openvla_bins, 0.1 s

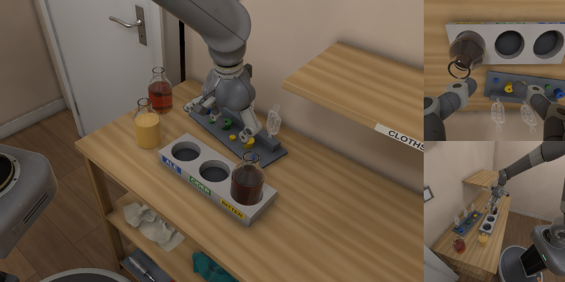R 48 -31 821, 8 63 77, -70 -51 49, 52, tips 0 -38 176, 30 124 158, 0 37 178, -30 123 159. Base. Camera 754, 3 -74 -67

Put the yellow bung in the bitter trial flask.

131 124 146 127 130 131 88 128 128 128 128 128 128 128 128 128 128 128 128 128 128 128
